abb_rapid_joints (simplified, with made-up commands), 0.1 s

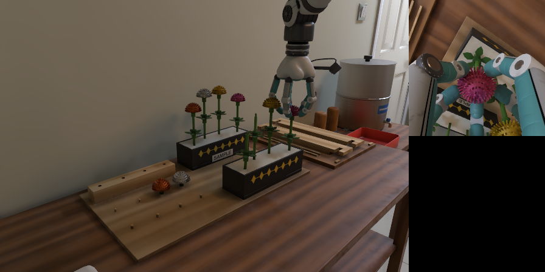R joints 40 36 89 0 55 -90, 511 -383 199, 0 0 -100, 65 76 0, 41, tips 0 -28 147, 27 -9 146, 18 23 146, -17 23 146, -27 -9 146. Torso joints 703. Base. Camera 278 477 441, 49 -80 -34, -86 -51 -2
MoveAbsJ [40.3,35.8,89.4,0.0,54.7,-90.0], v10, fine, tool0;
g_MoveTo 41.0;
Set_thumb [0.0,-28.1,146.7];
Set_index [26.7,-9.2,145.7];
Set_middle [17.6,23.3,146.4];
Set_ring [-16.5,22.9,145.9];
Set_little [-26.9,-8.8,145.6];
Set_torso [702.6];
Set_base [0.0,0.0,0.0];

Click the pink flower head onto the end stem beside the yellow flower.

MoveAbsJ [40.2,36.5,89.5,-0.1,54.1,-89.9], v40, fine, tool0;
g_MoveTo 26.0;
Set_thumb [0.0,-6.5,135.7];
Set_index [0.1,-0.1,130.8];
Set_middle [-0.3,-1.4,129.5];
Set_ring [1.1,0.2,130.3];
Set_little [0.7,-2.1,129.9];
Set_base [0.0,-0.1,0.0];
